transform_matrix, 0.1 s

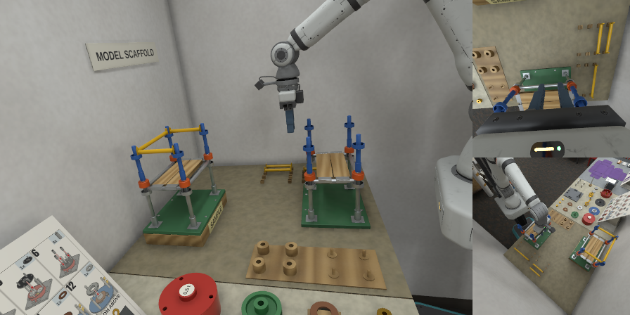R 572 28 1065, -1 0 -100, 27 -96 -1, 26. Base. Camera 262 864 1317, 50 -79 -35, -86 -49 -14
matrix: 0.964 0.267 -0.006 0.572 0.267 -0.964 0.004 0.028 -0.005 -0.006 -1.000 1.065; gripper: 0.026
base: 0.000 0.000 0.000

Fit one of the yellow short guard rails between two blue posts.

matrix: 0.963 0.268 -0.001 0.601 0.268 -0.963 0.001 -0.011 -0.001 -0.001 -1.000 1.033
